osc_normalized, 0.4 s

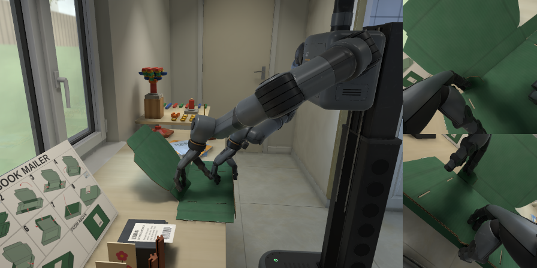R 411 -35 728, -25 1 -97, 97 3 -25, 55, tips 17 13 124, 27 88 124, 6 82 124, -16 80 121. L 533 94 776, -37 3 -93, -92 7 38, 96, tips 17 11 122, 28 -101 125, 6 -105 125, -18 -105 121. Base. Camera 467 1025 1242, 5 -96 -29, -100 -6 1

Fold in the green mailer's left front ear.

[0.000, 0.000, 0.000, 0.000, 0.000, 0.000, -0.14, -0.001, -0.021, 0.003, -0.001, 0.009, -0.002, 0.000, 0.006, 0.000, -0.001, -0.008, 0.000, -0.178, 0.215, 0.373, -0.008, -0.034, -0.041, -1.00, 0.000, 0.000, 0.000, 0.002, -0.008, -0.006, 0.000, 0.000, 0.000, 0.000, 0.000, 0.000, 0.000, 0.000, 0.000]
